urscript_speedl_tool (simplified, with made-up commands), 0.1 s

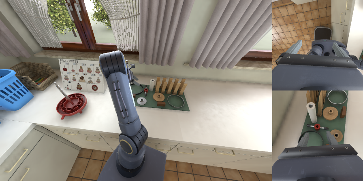R 12 515 599, 67 73 11, 16 0 -99, 62. L -401 254 -111, 0 100 0, 36 0 93, 110. Base. Head -69 46. Camera 663, 0 72 69, 100 0 0

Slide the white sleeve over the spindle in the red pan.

right: speedl(in_tool([0.141, -0.065, 0.208, -0.03, 0.03, 0.04]), a=5)
right: rq_move(112)
left: speedl(in_tool([-0.001, 0.005, -0.001, 0.00, 0.00, 0.00]), a=5)
left: rq_move(0)
set_base([0.000, 0.000, 0.00])
set_head([0.00, 0.00])
